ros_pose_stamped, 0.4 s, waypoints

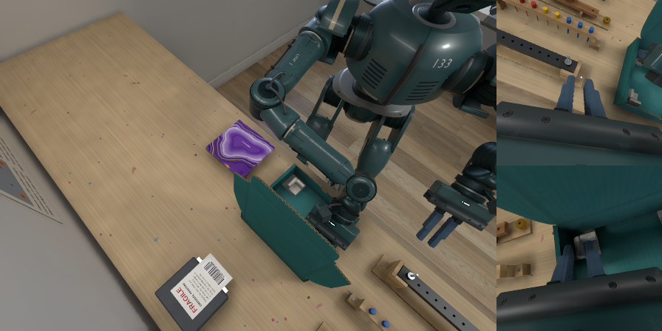R 605 -38 48, 69 -14 -71, -35 -93 -15, 20. L 482 176 139, 70 -12 -70, -16 -99 0, 16. Base. Camera 791 -160 710, -45 -16 -88, -43 90 5
right_pose: {position: {x: 0.6055, y: -0.0383, z: 0.0484}, orientation: {x: -0.905, y: 0.192, z: -0.380, w: 0.003}}
right_gripper: {position: 0.0199}
left_pose: {position: {x: 0.4820, y: 0.1757, z: 0.1392}, orientation: {x: 0.920, y: -0.075, z: 0.383, w: 0.033}}
left_gripper: {position: 0.0160}
base: {forward: 0.0000, left: 0.0000, turn_left: 0.000}

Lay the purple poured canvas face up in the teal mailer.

right_pose: {position: {x: 0.6017, y: -0.0374, z: 0.0707}, orientation: {x: -0.905, y: 0.192, z: -0.380, w: 0.003}}
right_gripper: {position: 0.0270}
left_pose: {position: {x: 0.4823, y: 0.1757, z: 0.1390}, orientation: {x: 0.920, y: -0.075, z: 0.383, w: 0.033}}
